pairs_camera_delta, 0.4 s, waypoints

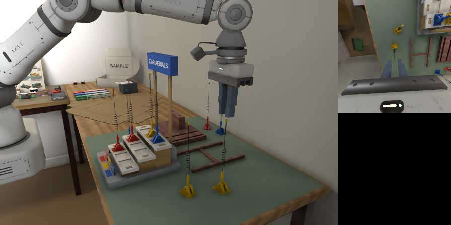R 145 -5 596, 1 94 33, -42 -30 86, 17. Base. Camera 431, -1 -95 -33

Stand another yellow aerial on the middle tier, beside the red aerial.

position x=+2 y=+26 z=+10 rotation rx=-0.1 ry=+0.1 rz=-0.3
